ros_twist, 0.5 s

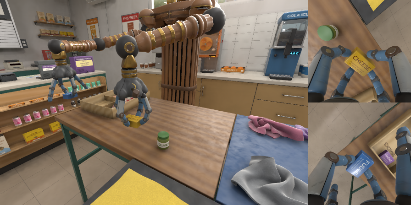R 830 -330 137, -3 -1 -100, -14 99 0, 40, tips 0 -30 179, 128 0 172, 0 30 178, -121 0 176. L 846 237 117, 0 0 -100, 99 14 0, 57, tips 0 40 177, 45 0 178, 0 -36 176, -45 0 178. Base. Camera 1230 616 391, -77 -53 -36, -57 82 -2

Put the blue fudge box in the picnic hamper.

right_twist: {linear: {x: -0.048, y: -0.133, z: 0.021}, angular: {x: 0.00, y: -0.02, z: -0.08}}
right_gripper: {position: 0.025}
right_thumb: {thumb_x: 0.000, thumb_y: 0.000, thumb_z: 0.000}
right_index: {index_x: 0.000, index_y: 0.000, index_z: 0.000}
right_middle: {middle_x: 0.000, middle_y: 0.000, middle_z: 0.000}
right_ring: {ring_x: 0.000, ring_y: 0.000, ring_z: 0.000}
left_twist: {linear: {x: -0.071, y: -0.155, z: 0.016}, angular: {x: 0.00, y: 0.00, z: -0.04}}
left_gripper: {position: 0.057}
left_thumb: {thumb_x: 0.000, thumb_y: 0.000, thumb_z: 0.000}
left_index: {index_x: 0.000, index_y: 0.000, index_z: 0.000}
left_middle: {middle_x: 0.000, middle_y: 0.000, middle_z: 0.000}
left_ring: {ring_x: 0.000, ring_y: 0.000, ring_z: 0.000}
cmd_vel: {linear: {x: 0.000, y: 0.000}, angular: {z: 0.000}}
